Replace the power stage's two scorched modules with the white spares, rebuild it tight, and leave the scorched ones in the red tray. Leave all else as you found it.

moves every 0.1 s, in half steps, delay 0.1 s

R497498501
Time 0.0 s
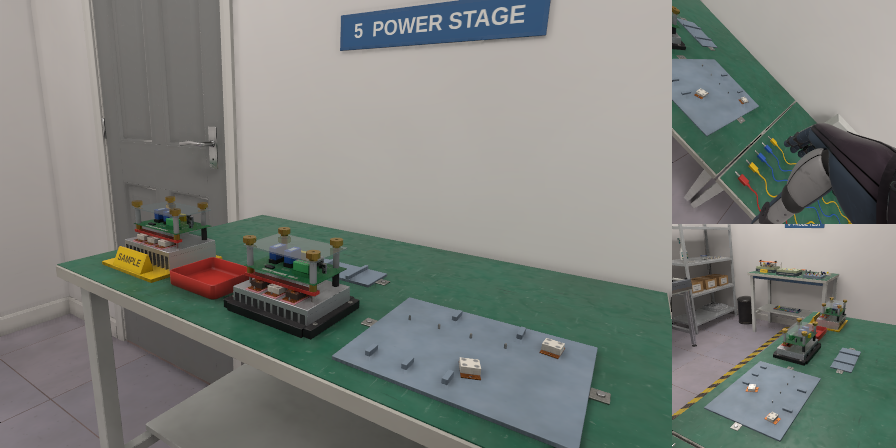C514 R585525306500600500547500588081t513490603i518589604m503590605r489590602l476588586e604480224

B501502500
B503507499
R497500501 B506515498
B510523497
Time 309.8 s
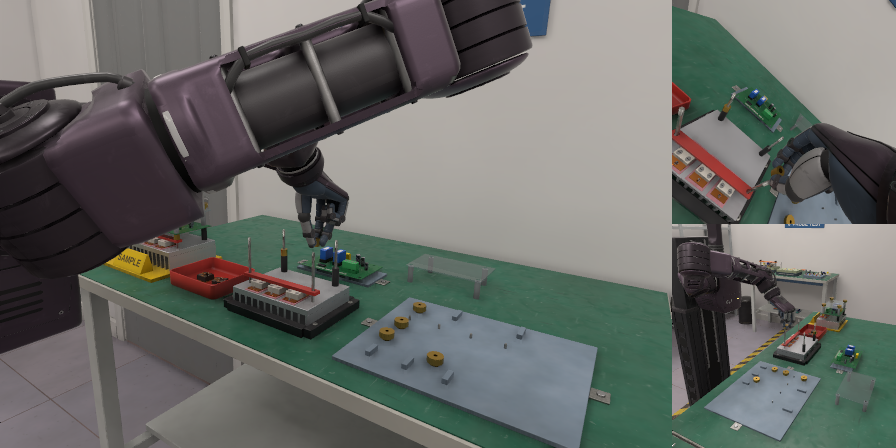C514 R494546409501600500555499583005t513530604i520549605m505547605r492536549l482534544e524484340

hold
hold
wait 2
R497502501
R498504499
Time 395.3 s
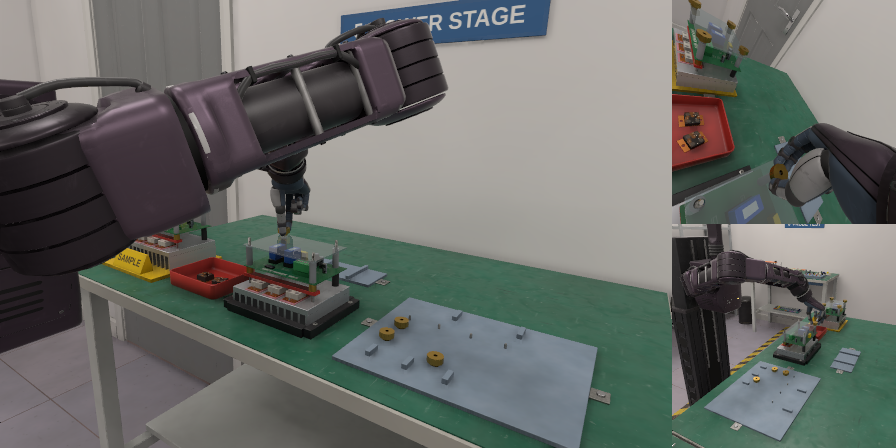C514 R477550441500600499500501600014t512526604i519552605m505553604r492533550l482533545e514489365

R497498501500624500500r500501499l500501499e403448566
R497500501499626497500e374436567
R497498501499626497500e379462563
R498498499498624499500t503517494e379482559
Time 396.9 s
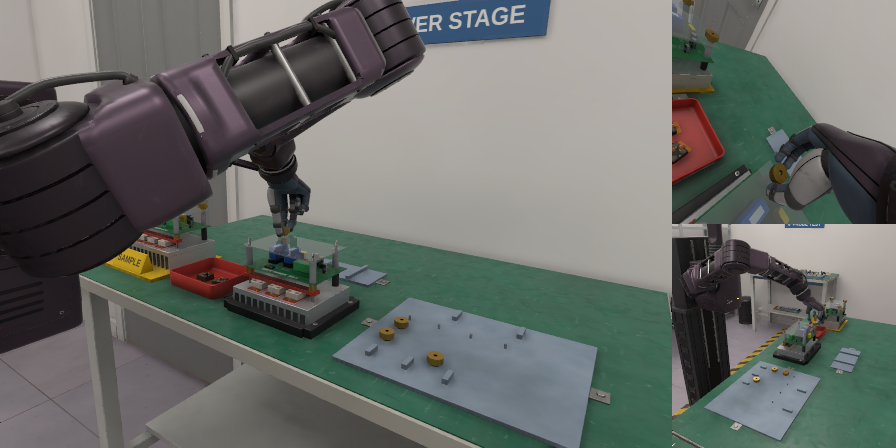C514 R477550441501600499525501597025t512521604i520558605m505558605r492534551l482533546e510483366

R499498502502406501500r500500502l501500501e537566485
R498498503502404501500l501500501e533602499
R500500500500398500500r500500501l500500501e518622517
R500502500498392499500t500505500i500495500m500494500l500500502
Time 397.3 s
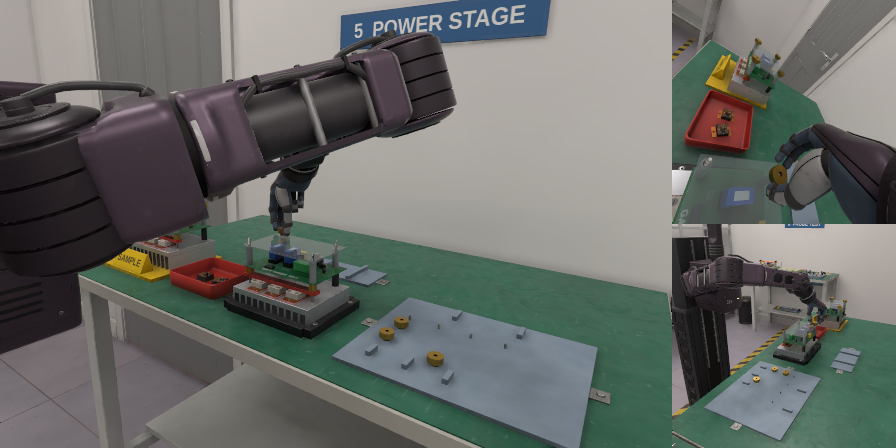C514 R477550441500600500452500588025t512520604i520558605m505559605r492534555l482533548e518496362

R498502499498384499500
R494498499502394501500i500495500m500495500e451528564
R494498499502432501500t500501500i499499500m500498499
R496500500501490498500t501509498i499497499m500496498r500500499l500500499
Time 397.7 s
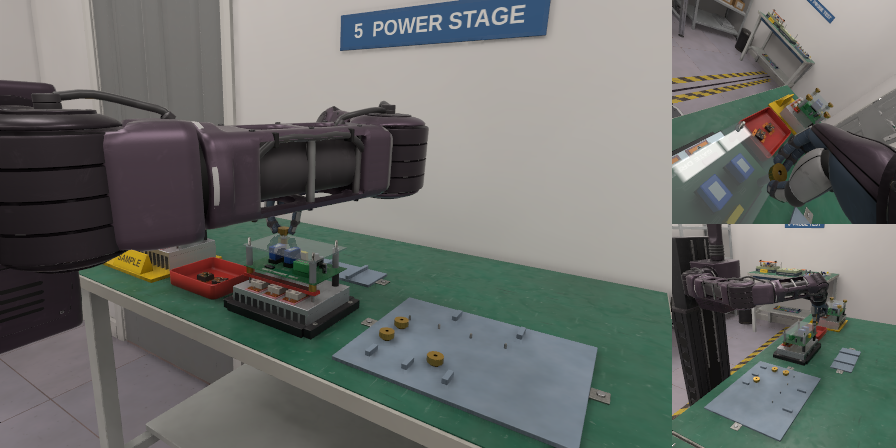C514 R477550441500600499406500533018t513523605i520553605m505553606r492534555l482533550e513511372

R498500499500554496500t501518494i499493497m499493496r500500497l500500498
R500500500499596497500t502521492i499492497m499492496l501500498e547470440
R498498499503610499500l501500498
R497498501502610501500i498492497m500490496r500500498l501501498
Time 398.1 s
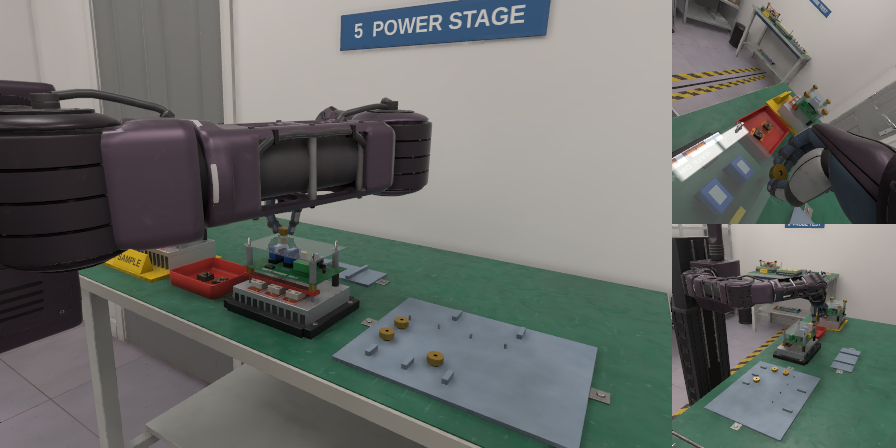C514 R477551441501600499415501553014t513525604i520552604m505552604r492534553l482533548e516509368

R497498501502606501500t501518494i498491497m500489496r500500498l500500498e504424474
R497498501502602501500r500500498l500500498
R497498501500602500500e471428510
R497498501499608502500r500500498l500500498
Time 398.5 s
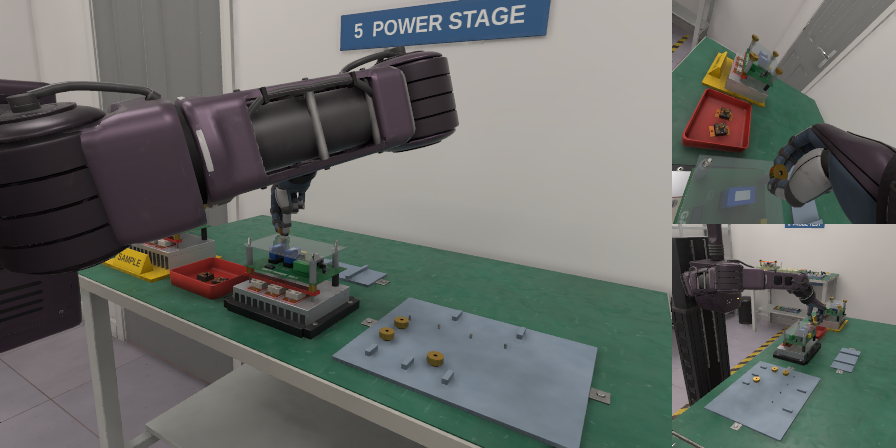C514 R477551441501600500462500593014t513525604i520552604m505552605r492534551l483533546e518495362

R497498501500612500500e450458542
R497498501500618500500e437466556
R498498499500622500500t502517495i499493498m500490496r499501499l500501499e413454565
R497500498500624500500t502515495i499494498m500491496e385440565
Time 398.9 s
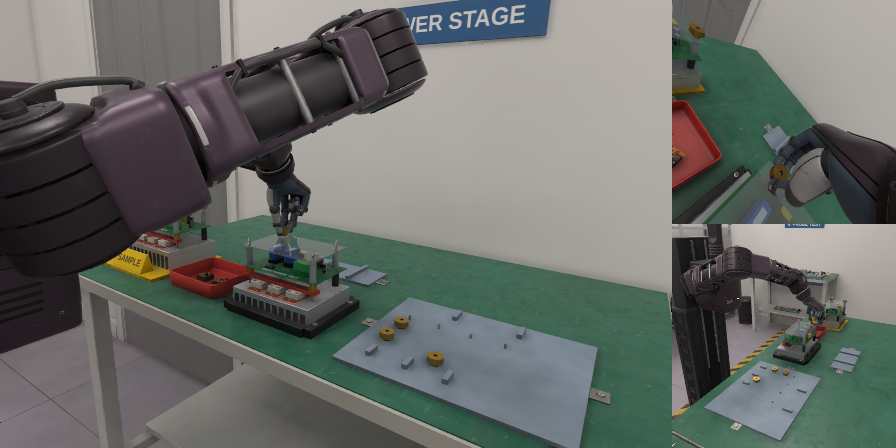C514 R477551441500600499533501594014t512525604i519551604m505552605r492534549l482533544e509486369

R498498499501624498500t502513496i499495499m499492497r500501499e376450561
R498498499501624498500t502515495i499494498m499491496r500501499l500501499e379476559
R497498498501608498500t502517495i499492498m499490496e393490548
R497498498500562500500t502519493i499491497m500489495r500501499
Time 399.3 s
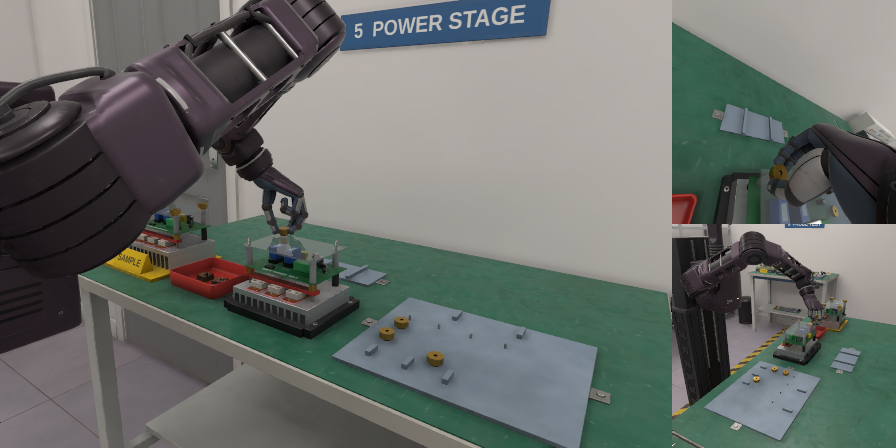C514 R477550441500600500596500529014t513525604i520552605m505552605r492535548l482534543e486477381

R497498498500522500500
Rt502517494
Rt501512496i499494498m499492496
Rt501509497i499496498m499493497
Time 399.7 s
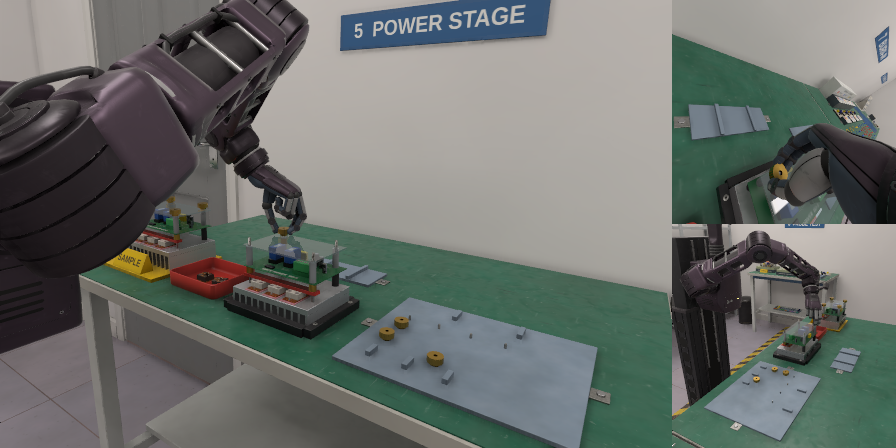C514 R477550441500600500600500501014t513526604i520551605m506552605r492536547l482535542e478477385

R497498498500502500500t500504499i499498499m500497499e493496500
R497498498500500500500t500499500i500501500m501500500
R497500498500466500500t500498500i500502500m500503500e531498486
R498500499500420500500t500496500i500504500m500504500e576498466
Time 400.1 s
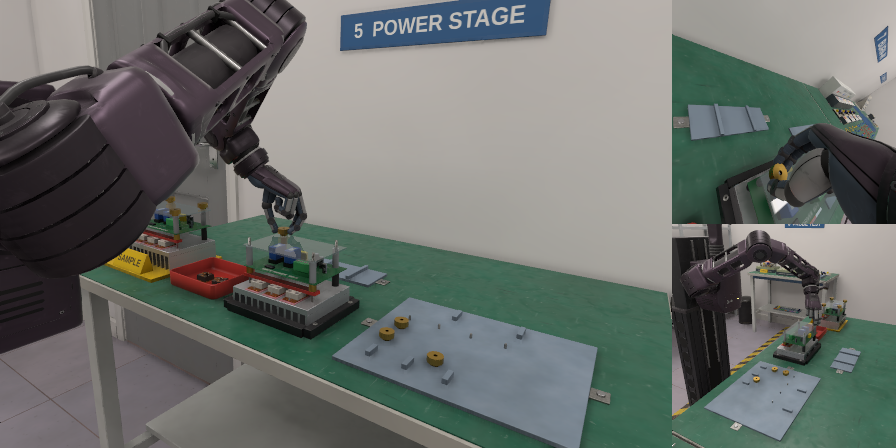C514 R477550441500600500600500500016t513525604i520552605m506553605r492536547l482535542e478477385

R500498500502386501500
R498498499502378501500e603504440
R497498498500376500500i500501500m500501500r500500501l500500502e615534435
R498500499500378500500i500501500r500498505l500499503
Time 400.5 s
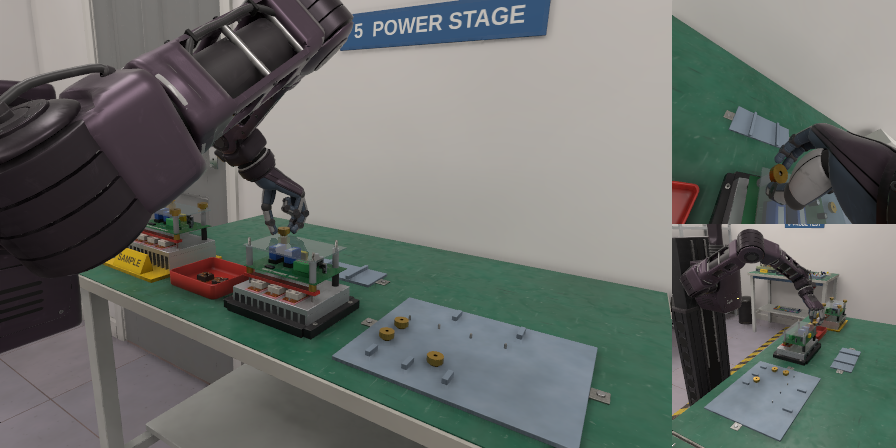C514 R477550441500600500579500561024t513521604i520557605m506557605r492536547l482535542e494476376

R501500498500382500500r500499504l501498505
R501500498500388500500i500501500m499501500r500498504l500499503
R498500499500394500500r500498503
R499498502501402503500r500499503l500500501
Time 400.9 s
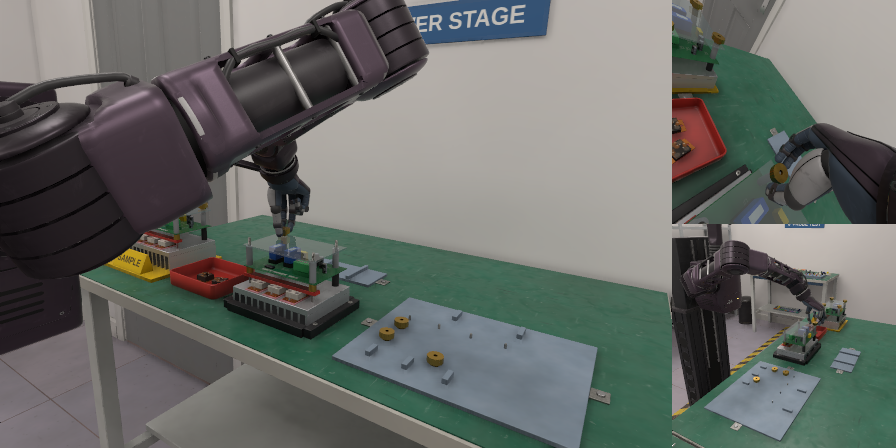C514 R477551440501600499511501599025t513521604i520558605m506558605r492534551l482533547e511484365

R498498503501406503500l500500501e537574489
R498500503500404500500r500501502l501499503e529610506
R498502499501398498500e512620523
R501502498500390500500t500504500i500496500m500495500
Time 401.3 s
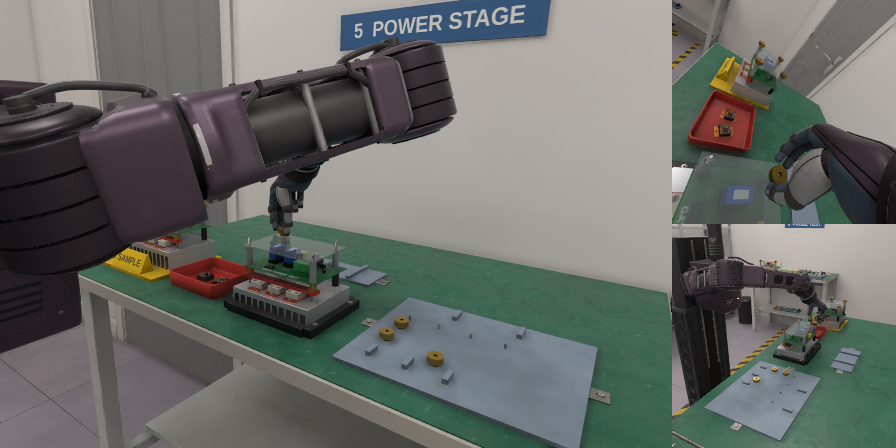C514 R477550441500600500456500590025t513520604i520558605m505559605r492533554l482533548e518498363

R498500499500382500500
R493498500502400501500t500504500m500495500e450520561
R494498499502440501500t500504500i500496500m500496500
R498498499501502498500t500503499i499499500m500498499
